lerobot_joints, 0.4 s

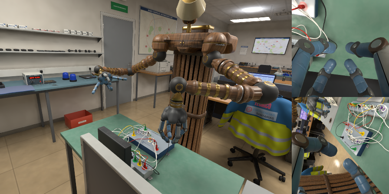R joints 95 62 -88 107 130 -77 125, 541 -353 354, 14 92 -35, -40 -28 -88, 24, tips 0 -22 163, 146 0 157, 0 22 163, -143 0 160. L joints 62 74 -93 114 74 -93 16, 614 304 223, 1 0 -100, -82 58 -1, 34, tips 0 28 178, 26 0 178, 0 -26 178, -26 0 178. Torso joints 398. Base. Camera 1219 665 661, -70 -65 -30, -69 72 5
{"right_j1.pos": 95.1, "right_j2.pos": 62.4, "right_j3.pos": -88.3, "right_j4.pos": 106.5, "right_j5.pos": 129.9, "right_j6.pos": -77.1, "right_j7.pos": 125.3, "right_grip.pos": 12, "right_thumb_x.pos": 0.0, "right_thumb_y.pos": -22.1, "right_thumb_z.pos": 162.8, "right_index_x.pos": 145.9, "right_index_y.pos": -0.2, "right_index_z.pos": 157.4, "right_middle_x.pos": 0.2, "right_middle_y.pos": 21.7, "right_middle_z.pos": 162.9, "right_ring_x.pos": -143.4, "right_ring_y.pos": 0.4, "right_ring_z.pos": 159.9, "left_j1.pos": 62.3, "left_j2.pos": 73.8, "left_j3.pos": -92.7, "left_j4.pos": 113.5, "left_j5.pos": 73.5, "left_j6.pos": -93.4, "left_j7.pos": 15.7, "left_grip.pos": 17, "left_thumb_x.pos": 0.0, "left_thumb_y.pos": 27.7, "left_thumb_z.pos": 178.2, "left_index_x.pos": 26.1, "left_index_y.pos": 0.4, "left_index_z.pos": 178.1, "left_middle_x.pos": 0.0, "left_middle_y.pos": -26.1, "left_middle_z.pos": 178.0, "left_ring_x.pos": -25.9, "left_ring_y.pos": -0.4, "left_ring_z.pos": 178.1, "t1.pos": 398.3, "forward.pos": 0.0, "left.pos": 0.0, "turn_left.pos": 0.0}

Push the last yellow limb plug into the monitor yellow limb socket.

{"right_j1.pos": 95.1, "right_j2.pos": 62.4, "right_j3.pos": -88.3, "right_j4.pos": 106.5, "right_j5.pos": 129.9, "right_j6.pos": -77.1, "right_j7.pos": 125.4, "right_grip.pos": 12, "right_thumb_x.pos": 0.0, "right_thumb_y.pos": -22.0, "right_thumb_z.pos": 162.7, "right_index_x.pos": 145.5, "right_index_y.pos": -0.3, "right_index_z.pos": 157.9, "right_middle_x.pos": 0.1, "right_middle_y.pos": 22.2, "right_middle_z.pos": 163.0, "right_ring_x.pos": -147.3, "right_ring_y.pos": 0.4, "right_ring_z.pos": 156.3, "left_j1.pos": 74.0, "left_j2.pos": 75.0, "left_j3.pos": -93.9, "left_j4.pos": 121.2, "left_j5.pos": 75.0, "left_j6.pos": -94.2, "left_j7.pos": 11.9, "left_grip.pos": 19, "left_thumb_x.pos": 0.0, "left_thumb_y.pos": 28.4, "left_thumb_z.pos": 178.4, "left_index_x.pos": 28.8, "left_index_y.pos": 0.4, "left_index_z.pos": 179.4, "left_middle_x.pos": 0.0, "left_middle_y.pos": -28.8, "left_middle_z.pos": 179.3, "left_ring_x.pos": -28.6, "left_ring_y.pos": -0.4, "left_ring_z.pos": 179.4, "t1.pos": 398.1, "forward.pos": 0.0, "left.pos": -0.1, "turn_left.pos": 0.0}
